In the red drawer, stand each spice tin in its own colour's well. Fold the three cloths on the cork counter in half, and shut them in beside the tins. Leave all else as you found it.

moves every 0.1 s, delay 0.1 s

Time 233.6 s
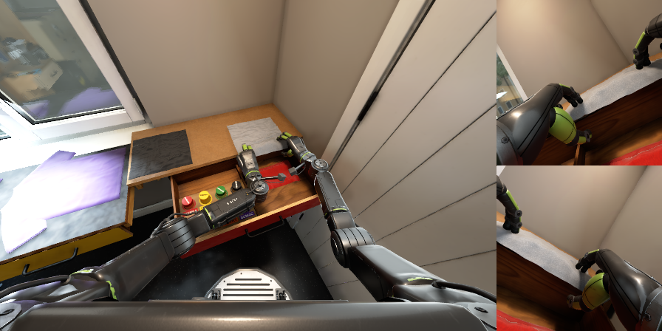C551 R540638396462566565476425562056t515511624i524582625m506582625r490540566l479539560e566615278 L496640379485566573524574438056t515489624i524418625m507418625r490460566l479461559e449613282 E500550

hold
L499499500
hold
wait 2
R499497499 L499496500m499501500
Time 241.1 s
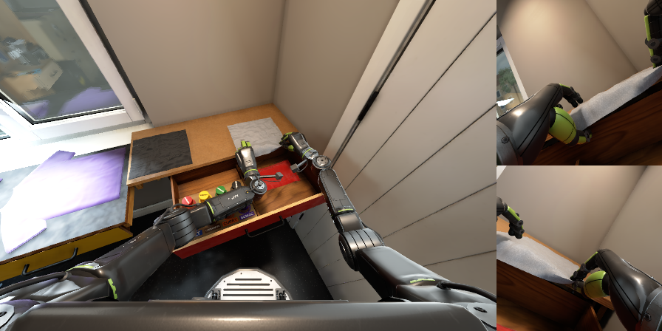C551 R541632395462566565476425562000t515540625i525547625m509552626r490540563l479540557e571616275 L494638384482555581520583448056t515489624i524418625m507418626r490460566l479461559e450609287 E500550

Rr500500497l500500498
Rr500500497l500500498
Rr500500497l500500498 L499497499
Rl500501498 L499494499
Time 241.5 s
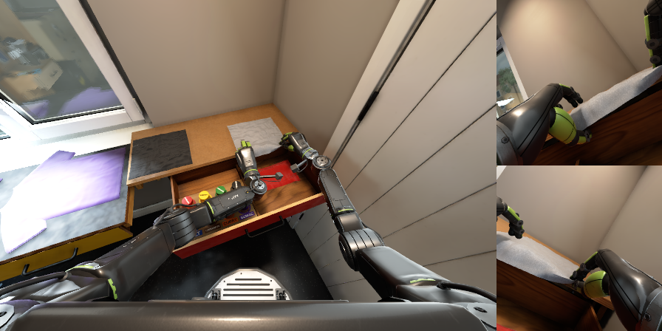C551 R541632395462566565476425562000t515540625i525547625m509552626r491540559l479540554e571616275 L494637384482555581520583448056t515489624i524418625m507418626r490460566l479461559e450609287 E500550

Rr500501498l500501498 L499492499
Rl500501498 L499492498
Rr499501499 L500491497
Rr499501499l500501499 L500491496
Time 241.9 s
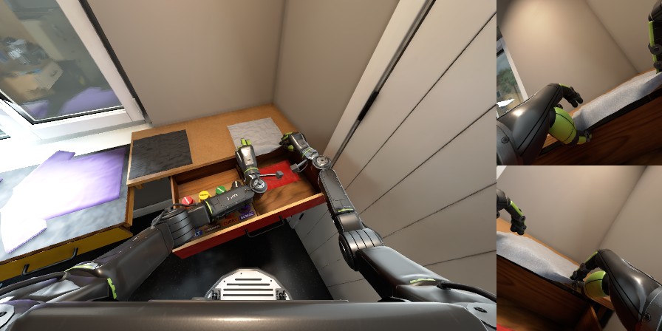C551 R541632395462566565476425562000t515540625i525547625m509552626r490541557l478541552e571616275 L495634384482555581520583448056t515489624i524418625m507418626r490460566l479461559e449610287 E500550

L500491496
Rr500501499 L500491496
Rr500502499 L500491496
L500492496
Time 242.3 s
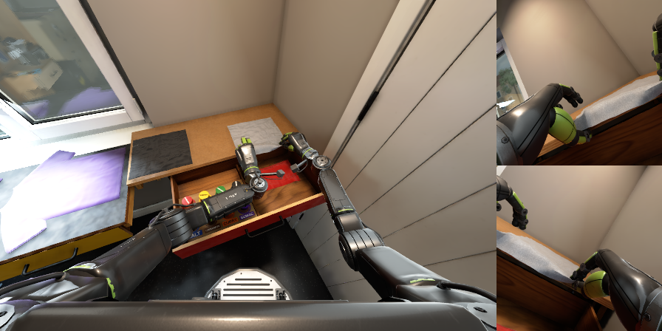C551 R541632395462566565476425562000t515540625i525547625m509552626r490542556l478542551e571616275 L495631382482555581520583448056t515489624i524418625m507418626r490460566l479461559e447610287 E500550

L500492497
L500493498
L499495499
hold
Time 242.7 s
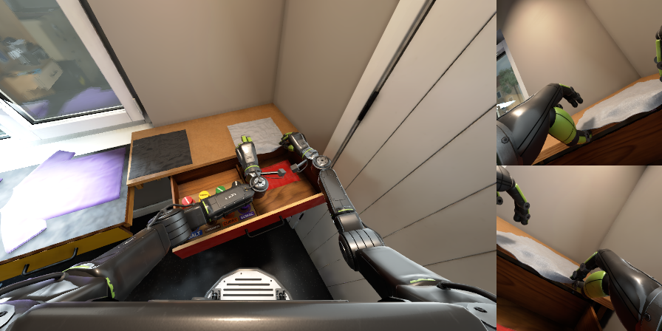C551 R541632395462566565476425562000t515540625i525547625m509552626r490543556l478542551e571616275 L495628382482555581520583448056t515489624i524418625m507418626r490460566l479461559e446610287 E500550

hold
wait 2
L500499499t500499500i500501500m500502500
L500501497t500495500i500505500m500506500
L501503496499500500500
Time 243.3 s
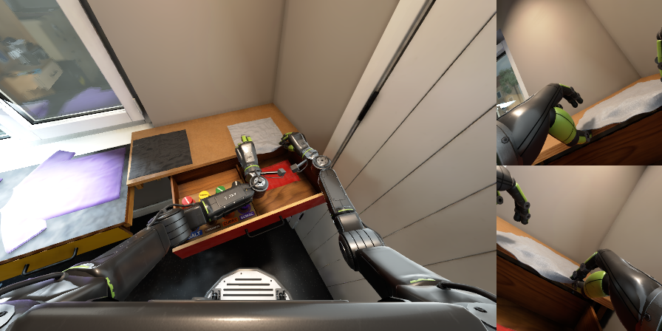C551 R541632395462566565476425562000t514540625i525547625m509552626r490543556l478542551e571616275 L495629381482555581520583448053t515488624i524419625m507420626r490460566l479461559e446610286 E500550

L501503496t500495500i500505500m500506500
L500502497499500499500t500496500i500505500m500506500
L499501497499500499500t500496500i500505500m500506500
L500501497t500496500i500505500m500506500
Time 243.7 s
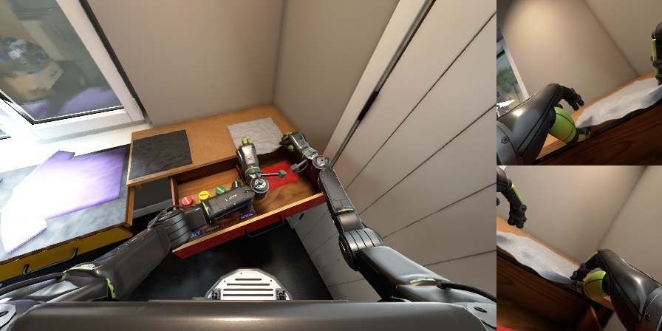C551 R541632395462566565476425562000t514540625i525547625m509552626r490543556l478542551e571616275 L496630380483557580521582447039t515482624i524426625m507428626r490460566l479461559e446611286 E500550

L500501497499500500500t500496500i500505500m500506500
L500500498498500500500t500496500i500505500m500506500
L500500498t500496500i500505500m500506500
L500501497499500499500t500496500i500505500m500506500
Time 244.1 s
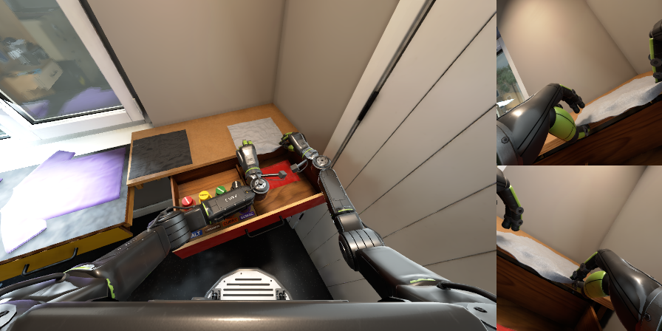C551 R541632395462566565476425562000t514540625i525547625m509552626r490543556l478542551e571616275 L496631379483558579521581445028t515477624i524432625m507436626r490460566l479461559e447611285 E500550

L500501497t500496500i500505500m500506499
L500501498499500499500t500496500i500505500m500506499
L500502498t500495500i500505500m500506500
L500502497499500500500t500495500i500505500m500505500
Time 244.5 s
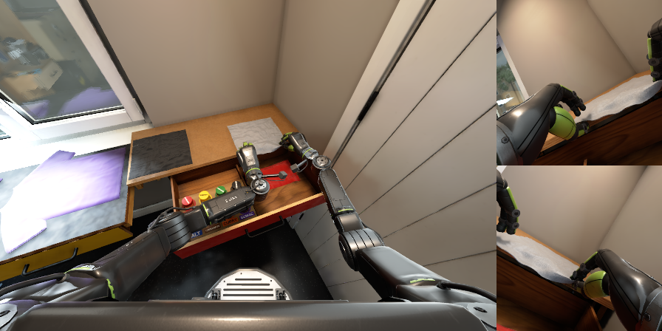C551 R541632395462566565476425562000t514540625i525547625m509552626r490543556l478542551e571616275 L497632379483560578522580444016t515472624i524439626m507444625r490460566l479461559e447611285 E500550

L500501497499500500500t500495500i500506500m500505500
L500501498499500499500t500495500i500506500m500505500
L500502498499500499500t500495500i500506500m500505500
L500502497499500500500t500495500i500506500m500505500
